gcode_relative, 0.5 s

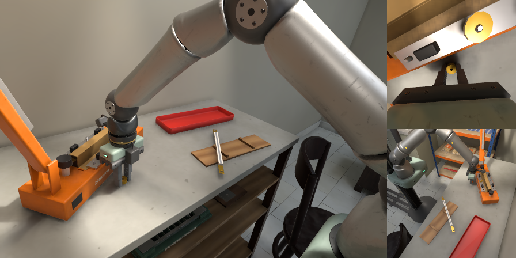R 587 204 14, 0 0 -100, 23 -97 0, 22. Base. Camera 107 484 465, 59 -67 -45, -70 -71 13

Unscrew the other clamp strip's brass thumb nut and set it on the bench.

G91 G1 X-0.2 Y0.1 Z10.5 A-0.1 B0.0 C-0.5 S34.2
